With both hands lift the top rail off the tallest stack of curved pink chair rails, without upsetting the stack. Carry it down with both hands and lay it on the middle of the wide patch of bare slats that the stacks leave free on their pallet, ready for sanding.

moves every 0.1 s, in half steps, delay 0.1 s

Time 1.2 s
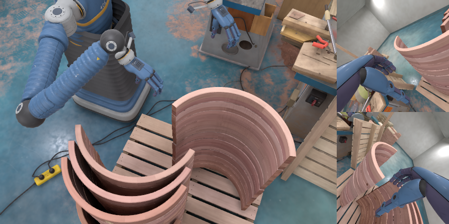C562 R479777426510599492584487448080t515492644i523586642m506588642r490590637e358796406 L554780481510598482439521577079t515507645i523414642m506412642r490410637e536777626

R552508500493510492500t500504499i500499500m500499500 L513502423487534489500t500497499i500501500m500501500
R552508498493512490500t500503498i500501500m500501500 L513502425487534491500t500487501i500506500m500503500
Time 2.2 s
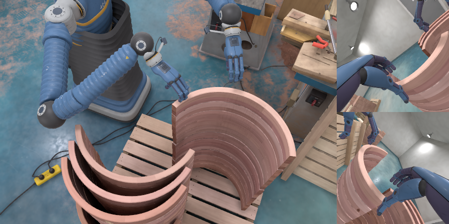C562 R505784423521596479570470434080t515494641i523589642m506589642r490590637e378799407 L560784442507589456500544590080t515505642i523411642m506411642r490410637e528793595

R522506502495508492500 L504506468489526493500e476506450
R518506505496506494500 L504504478491522493500e479496459
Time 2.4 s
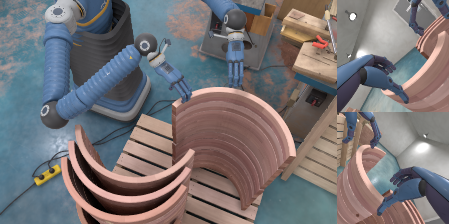C562 R508785423522595476567468433080t515494641i523589642m506589642r490590637e380800407 L561786437505588452510547587081t515506642i523411642m506411642r490410637e526794591

R510502503496506496500 L503500486494516494500e481492465
R506502504 L501502492496512496500e482498473
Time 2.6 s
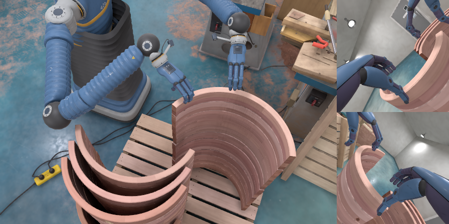C562 R509786423523594475565466432080t515494641i523589642m506589642r490590637e381801407 L561786435504586450517549585081t515506642i523411642m506411642r490410637e525793589

R504498502498502498500 L500498498e486500479
R500496504 L498496500500502498500e488498479
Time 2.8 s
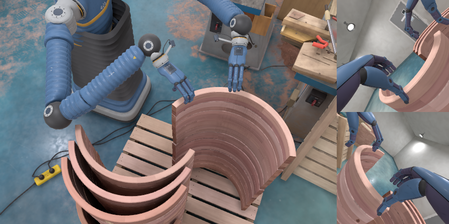C562 R510786422523594474564465431080t515494641i523589642m506589642r490590637e382801407 L562786434503586449520550584081t515506642i523411642m506411642r490410637e525793588

Le489502485
hold
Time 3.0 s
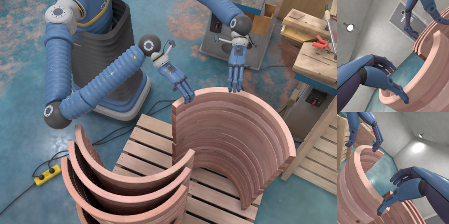C562 R510786423524594474564465431080t515494641i523589642m506589642r490590637e382801407 L562786434503586449520549585081t515506642i523411642m506411642r490410637e524792588

hold
L498498504
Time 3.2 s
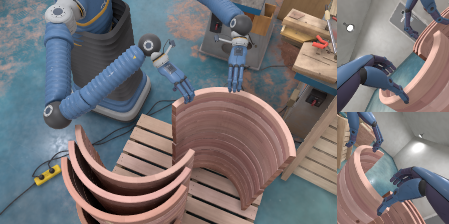C562 R510786423524594474564465432080t515494641i523589642m506589642r490590637e381800407 L562786434503586449520549585081t515506642i523411642m506411642r490410637e524792588

L498496504
R498492504 L496494506
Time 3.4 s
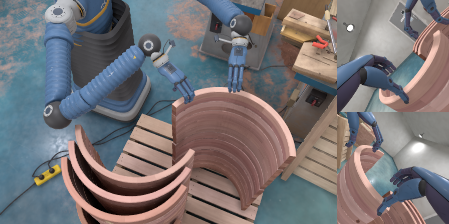C562 R510786423524594474564465432080t515494641i523589642m506589642r490590637e381800407 L562787434503586449520549585081t515506642i523411642m506411642r490410637e524793588

R498492506 L497492508
hold
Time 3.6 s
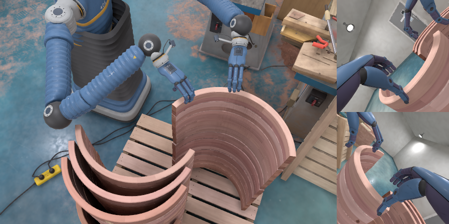C562 R510786423524594474564465431080t515494641i523589642m506589642r490590637e382800407 L561786434503586449520549585081t515506642i523411642m506411642r490410637e525793588

hold
hold
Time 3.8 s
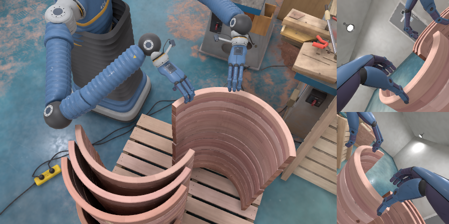C562 R510786423524594474564465432080t515494641i523589642m506589642r490590637e382800407 L562786434503586449520549585081t515506642i523411642m506411642r490410637e525793588

R498508502t500503501i500497500m500497500r500497500 L498510502t500498500i500503500m500503500r500503500e495500492
R498524502t500505501i500495500m500495500r500495500 L496524502t500496501i500505500m500505500r500505500e500500500
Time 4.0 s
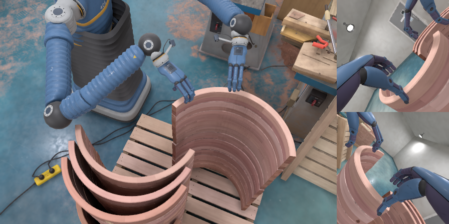C562 R510787423524594474564465432079t515494642i523588642m506589642r490590637e381801407 L561787434503586449520549585080t515506642i523411642m506411642r490410637e525792589

R498540504i500495500m500495500r500495500 L498538504498500500500t500496501i500505500m500505500r500505500e504506506
R498546502502500500500t500504501i500495500m500495500r500495500 L498544504t500495501i500505500m500505500r500505500e504512504
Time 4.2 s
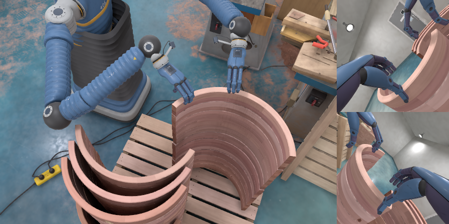C562 R510791423523594474564465431072t515498642i523585642m506585642r490586637e380802407 L561792434503586449520550584073t515503642i523415642m506415642r490414637e526792591

R498550502t500505501i500495500m500495500r500495500 L498550504t500496501i500505500m500505500r500505500e502522500
R498550504i500495500m500495500r500495500 L498550504t500496501i500505500m500505500r500505500e500532496
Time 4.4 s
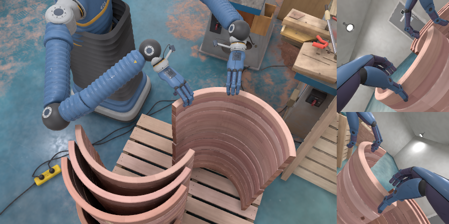C562 R509797423524594474564465431067t515500643i523582642m506582642r490583637e378804407 L561797434503586448520550584068t515501643i523418642m506418642r490417637e527794593

R498546504t500504500i500495500m500495500r500495500 L498546504t500496501i500505500m500505500r500505500e498536494
R498538502t500504500i500495500m500495500r500495500 L498540504i500505500m500505500r500505500e497532488
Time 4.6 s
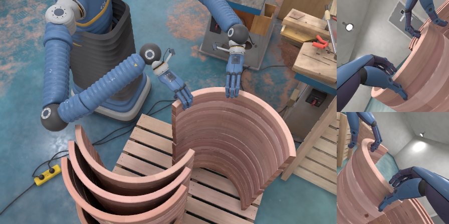C562 R510803423524594475564465431061t515503643i523579642m506579642r490580637e376806407 L561803434503586448520550584063t515499643i523421642m506421642r490420637e528797594

R498528502t500504500i500495500m500495500r500495500 L498530504t500497500i500505500m500505500r500505500e495526490
R498520504t500505501i500495500m500495500r500495500 L496520502t500497500i500505500m500505500r500505500e495518484
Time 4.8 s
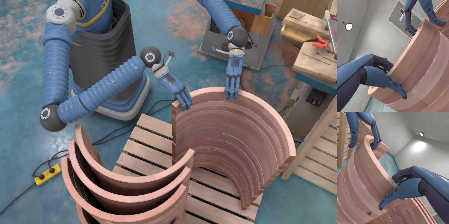C562 R509806423524594474564465431054t515506644i523575642m506576642r490577637e375807407 L562807434503586448520550584058t515497644i523424642m506424642r490423637e528800594

R498510504t500505501i500495500m500495500r500495500 L496508502t500497500i500505500m500505500r500505500
Rt500505500i500495500m500495500r500495500 Lt500496500i500505500m500505500r500505500
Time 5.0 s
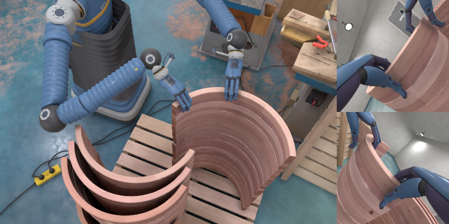C562 R509808423524594475564465431049t515509644i523572642m506573642r490574637e374808407 L561808434503586448520550584052t515495644i523427642m506427642r490426637e528801594

Ri500495500m500495500r500495500 Lt500495500i500505500m500505500r500505500
Rt500504500i500495500m500495500r500495500 L498496504t500495500i500505500m500505500r500505500
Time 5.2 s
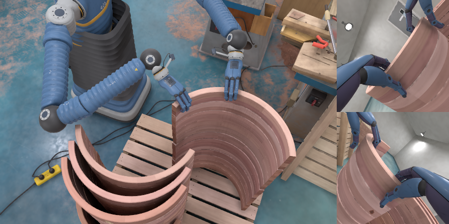C562 R509808423524594475564465431042t515512644i523569642m506570642r490570637e374808407 L561808434503586448520550584046t515492644i523431642m506431642r490429638e528800594

Rt499505500i500495500m500495500r500495500 Lt500495500i500505500m500505500r500501500
Rt499505500i500495500m500495500r500495500 Lt499495500i500505500m500505500
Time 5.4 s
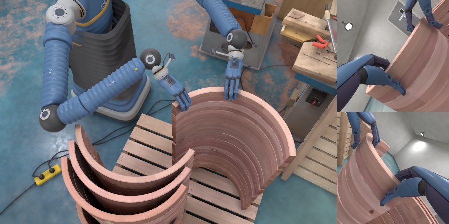C562 R509808423524594475564465431037t515514644i523567642m506567642r490567637e374808407 L561808434503586448520550584039t515488644i523434642m506434642r490431638e528801594

Rt500505500i500500499m500495500r500495500 Lt499495500i500505500m500505500r500499500
Rt500505500i500501500m500495500r500495500 Lt499495500i500505500m500505500
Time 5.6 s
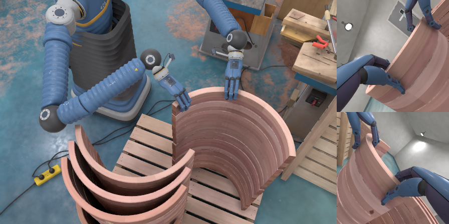C562 R509808423524594475564465431031t515518644i523565642m506564642r490564637e374808407 L561809434503586448520550584033t515484644i523437642m506436642r490430638e528801594

Rt500505500m500495500r500495500 Lt500495500i500505500m500500499
Rt500506500i500496499m500498499r500499500 Lt500501500i500505500m500499499
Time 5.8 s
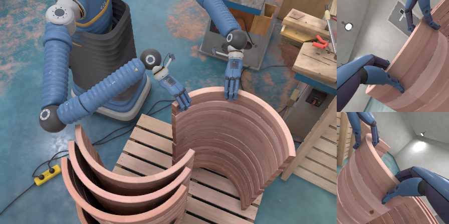C562 R509808423524594475564465431029t515520644i523567642m506562643r490562638e374808407 L561808434503586448520550584030t515482644i523439643m506436642r490430638e528801594

Rt501517500i499489497m500496497r500497499 Lt500494501i500503499m500503499r500501500
Rt501529499i498484495m500492496r500495498 Lt501482501i499509496m500508498r500503499
Rt502532498i498484495m500491496 Lt502469499i498514494m500511497r500504499
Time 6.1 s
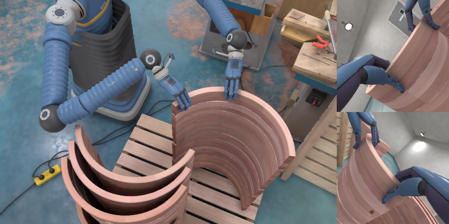C562 R509808423524594474564465431024t515524645i523564642m506562642r490562638e374808407 L561809434503586449520550584027t514481645i523440642m506437642r490431637e528801594

Rt502531497i498483494m500489496r500494498 L498494504t502467498i497516493r500504499
R500486502 L498488504m500511496r500504499
R500478504 L498478504t503468498
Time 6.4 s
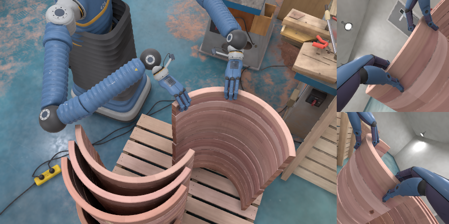C562 R509808423524594474564465431023t515525645i523564642m506562642r489562638e375808407 L561809434503586449520550584026t514480645i523440642m506437642r490431637e528800594

R498470504 L496466504r500504499
R496464506 L494458506
